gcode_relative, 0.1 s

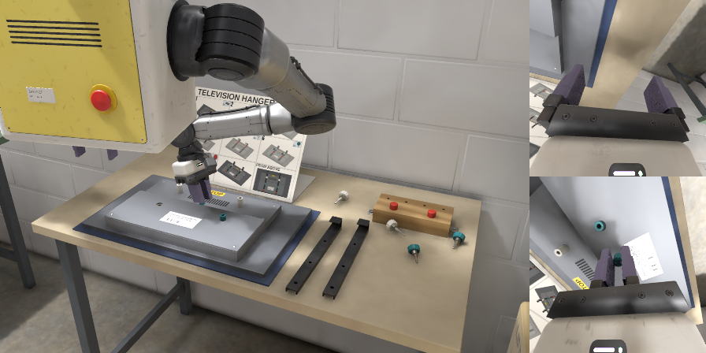R 293 -60 916, -15 -26 -95, -87 50 0, 15. L 400 299 959, 0 0 -100, 0 100 0, 94. Base. Camera -749 -486 1531, 87 22 -45, 24 -97 -1

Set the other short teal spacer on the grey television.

T1 G91 G1 X6.8 Y23.6 Z-0.1 A0.0 B0.0 C0.0 S0.0
